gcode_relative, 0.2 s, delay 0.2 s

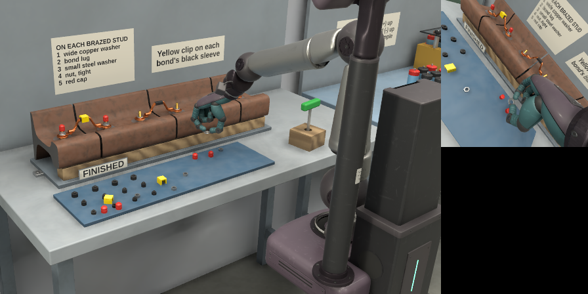R 493 85 897, -1 1 -100, 93 37 0, 6, tips 18 29 107, 19 57 109, 6 44 65, -10 42 57, -22 42 52. Base. Camera -711 1003 1539, 71 -57 -41, -61 -79 4

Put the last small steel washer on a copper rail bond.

G91 G1 X26.1 Y-37.1 Z11.3 A0.0 B-0.1 C-7.0 S0.0
